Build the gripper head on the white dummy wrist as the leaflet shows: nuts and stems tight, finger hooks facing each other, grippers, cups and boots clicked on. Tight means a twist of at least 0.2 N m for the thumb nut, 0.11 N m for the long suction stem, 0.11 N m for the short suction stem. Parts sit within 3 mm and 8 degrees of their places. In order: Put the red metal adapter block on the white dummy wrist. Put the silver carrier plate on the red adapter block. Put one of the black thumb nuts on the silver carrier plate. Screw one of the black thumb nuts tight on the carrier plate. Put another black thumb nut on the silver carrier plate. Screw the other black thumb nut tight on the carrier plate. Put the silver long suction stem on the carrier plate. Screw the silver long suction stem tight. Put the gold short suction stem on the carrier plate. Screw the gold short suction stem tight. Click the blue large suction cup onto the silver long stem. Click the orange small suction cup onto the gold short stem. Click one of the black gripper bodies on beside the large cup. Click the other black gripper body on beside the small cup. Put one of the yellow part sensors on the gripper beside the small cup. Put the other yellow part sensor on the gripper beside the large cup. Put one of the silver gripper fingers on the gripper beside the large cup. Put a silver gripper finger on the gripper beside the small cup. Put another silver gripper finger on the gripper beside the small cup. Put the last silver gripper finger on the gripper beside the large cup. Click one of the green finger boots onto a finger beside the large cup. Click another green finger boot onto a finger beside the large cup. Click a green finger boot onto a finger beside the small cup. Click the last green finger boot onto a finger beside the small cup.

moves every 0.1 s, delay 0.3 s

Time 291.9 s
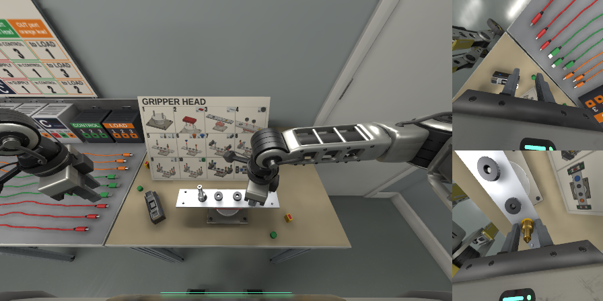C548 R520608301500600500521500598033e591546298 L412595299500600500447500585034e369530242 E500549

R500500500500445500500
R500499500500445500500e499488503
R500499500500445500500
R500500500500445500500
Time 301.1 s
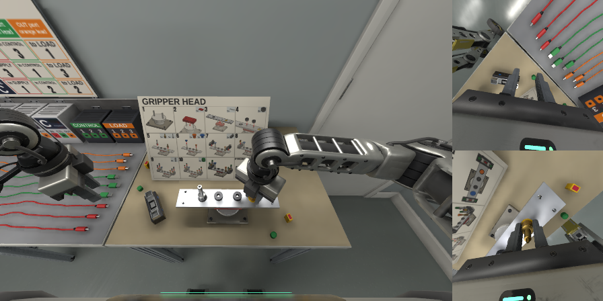C548 R519608301500600500577500436021e591558293 L412595299500600500447500585034e369530242 E500549

R500500500500515500500
R500500500500511500500
hold
hold
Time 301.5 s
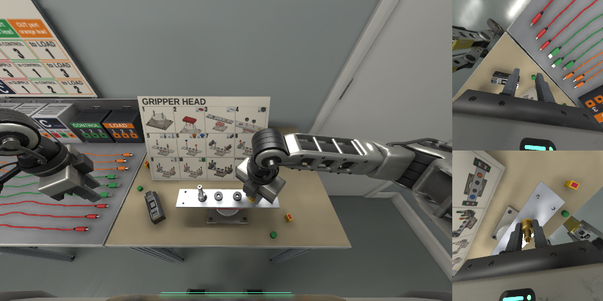C548 R519608301500600500572500430021e591558293 L412595299500600500447500585034e369530242 E500549

R500500500500501500515
R500500500500501500510
hold
hold
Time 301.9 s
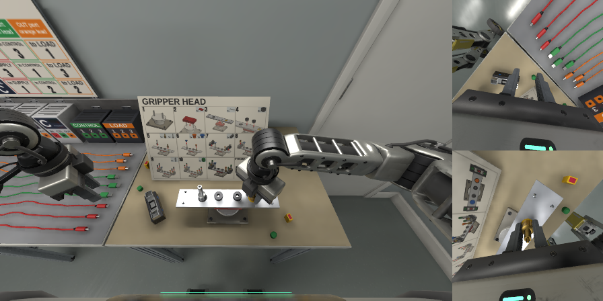C548 R519608301500600500567500426021e591559293 L412595299500600500447500585034e369530242 E500549

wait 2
R500489500
R501478500
R502471502
R504468505
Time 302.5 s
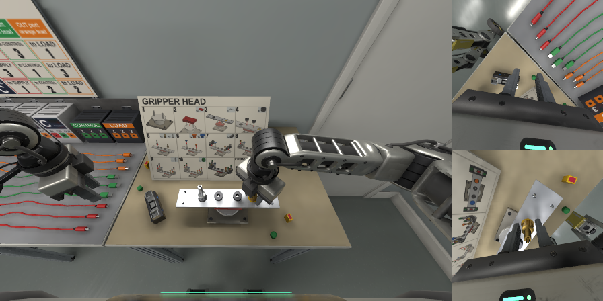C548 R519608301500600500567500425031e591559293 L412595299500600500447500585034e369530242 E500549

R513466514501498499500e509471505
R523468524502495498500e517463501
R531477533502494497500e521472494
R535487537502493497500e521484489
